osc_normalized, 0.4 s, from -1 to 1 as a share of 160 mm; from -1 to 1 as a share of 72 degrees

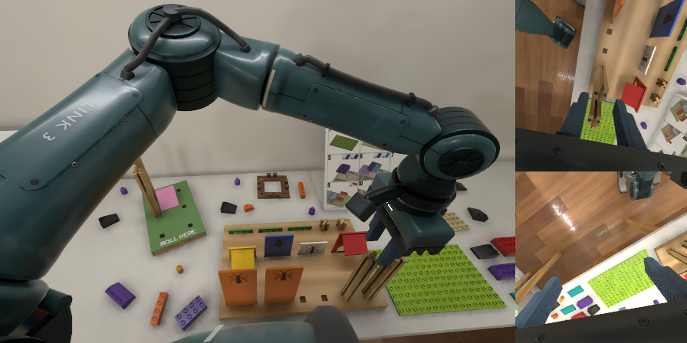R 271 -388 281, 1 1 -100, 0 100 1, 110. L 358 -120 239, 0 0 -100, 94 33 0, 33. Base. Camera 110 23 583, 72 20 -66, 27 -96 0

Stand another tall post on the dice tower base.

[0.000, 0.000, 0.000, 0.000, 0.000, 0.000, -1.00, -0.001, -0.002, -0.221, 0.000, 0.000, 0.000, 0.39, 0.000, 0.000, 0.000]
